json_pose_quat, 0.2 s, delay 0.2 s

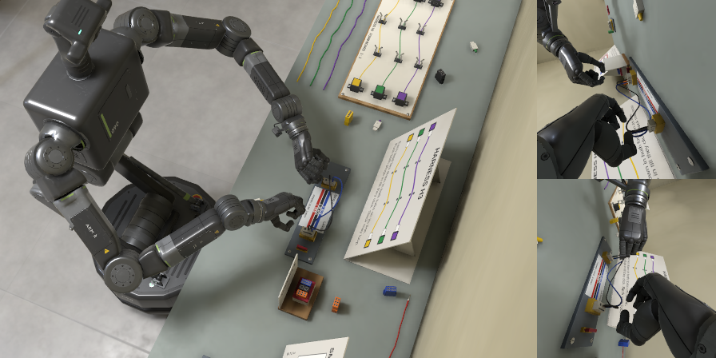R 593 -30 108, 65 -2 -76, 25 95 19, 7, tips 18 31 106, 18 63 108, 6 43 74, -10 41 66, -21 39 60. L 610 150 80, 89 -3 -46, 0 100 -7, 9, tips 18 -30 106, 18 -64 108, 6 -44 74, -10 -40 66, -21 -40 59. Base. Camera 862 -722 1724, -21 43 -88, 92 39 -4
{"right": {"position": [0.593, -0.030, 0.108], "rotation": [0.345, 0.152, 0.925, 0.046], "gripper": 0.007, "thumb": [0.018, 0.031, 0.106], "index": [0.018, 0.063, 0.108], "middle": [0.006, 0.043, 0.074], "ring": [-0.010, 0.041, 0.066], "little": [-0.021, 0.039, 0.060]}, "left": {"position": [0.610, 0.150, 0.080], "rotation": [0.520, -0.019, 0.854, -0.027], "gripper": 0.009, "thumb": [0.018, -0.030, 0.106], "index": [0.018, -0.064, 0.108], "middle": [0.006, -0.044, 0.074], "ring": [-0.010, -0.040, 0.066], "little": [-0.021, -0.040, 0.059]}, "base": [0.000, 0.000, 0.000]}

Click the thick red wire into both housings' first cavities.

{"right": {"position": [0.576, -0.044, 0.140], "rotation": [0.236, 0.244, 0.941, -0.006], "index": [0.018, 0.062, 0.108], "middle": [0.006, 0.044, 0.074], "ring": [-0.010, 0.041, 0.065], "little": [-0.021, 0.039, 0.059]}, "left": {"position": [0.587, 0.138, 0.093], "rotation": [0.517, -0.018, 0.856, -0.025], "index": [0.018, -0.064, 0.107], "middle": [0.006, -0.043, 0.075], "little": [-0.021, -0.039, 0.060]}}
